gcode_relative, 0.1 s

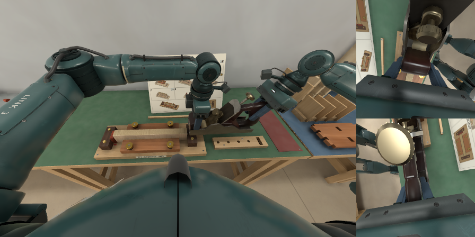R 422 -282 174, -4 42 -91, 100 8 0, 26. L 413 -69 153, 1 3 -100, -100 -4 -1, 64. Base. Head 0 49. Camera 109 -3 508, 66 0 -75, 0 -100 0

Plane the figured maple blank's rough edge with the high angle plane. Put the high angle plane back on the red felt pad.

T1 G91 G1 X0.0 Y0.0 Z0.0 A0.0 B0.0 C0.0 S0.4
T2 G91 G1 X0.0 Y0.0 Z0.0 A0.0 B0.0 C0.0 S53.9
